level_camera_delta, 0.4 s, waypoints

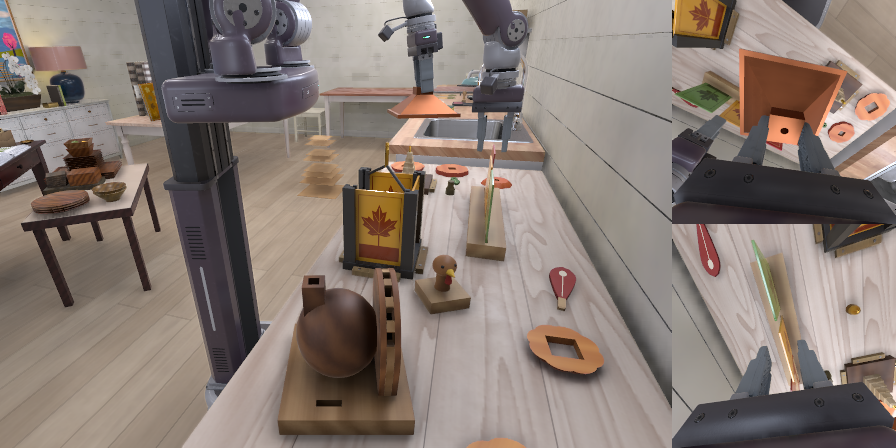R 339 203 814, 3 100 -3, -92 4 40, 38. L 216 92 974, 13 99 -4, -4 5 100, 41. Base. Camera 406, -1 43 90, 100 3 0

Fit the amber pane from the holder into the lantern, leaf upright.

R516505528502496499500 L500499500500500500490 B500500500
